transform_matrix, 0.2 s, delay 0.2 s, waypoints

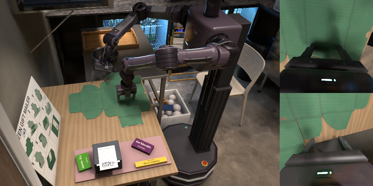R 636 -222 30, 38 0 -93, 93 1 38, 80. L 496 6 16, 0 -15 -99, -100 -1 0, 80. Base. Camera 679 1021 955, -19 -73 -65, -97 23 3
right matrix: -0.009 0.926 0.377 0.636 1.000 0.012 -0.005 -0.222 -0.009 0.377 -0.926 0.030; gripper: 0.080
left matrix: 0.011 -1.000 0.003 0.496 -0.988 -0.011 -0.152 0.006 0.152 -0.001 -0.988 0.016; gripper: 0.080
base: 0.000 0.000 0.000

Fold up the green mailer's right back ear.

right matrix: -0.008 0.929 0.370 0.637 1.000 0.008 0.001 -0.209 -0.002 0.370 -0.929 0.028
left matrix: 0.017 -1.000 0.003 0.494 -0.987 -0.018 -0.157 0.004 0.157 0.000 -0.988 0.001
base: 0.000 -0.001 0.000
